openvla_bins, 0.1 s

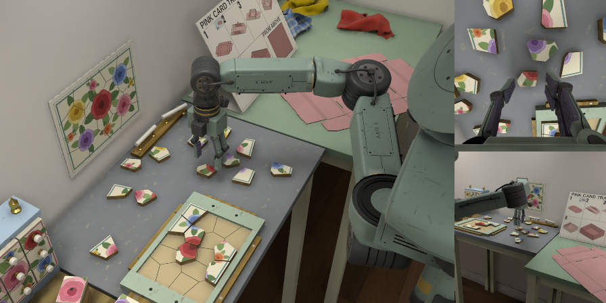R -47 11 1350, 1 75 67, 85 35 -40, 57. Base. Camera 976, -1 -74 -67

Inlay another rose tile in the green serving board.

132 114 145 129 124 124 121 128 128 128
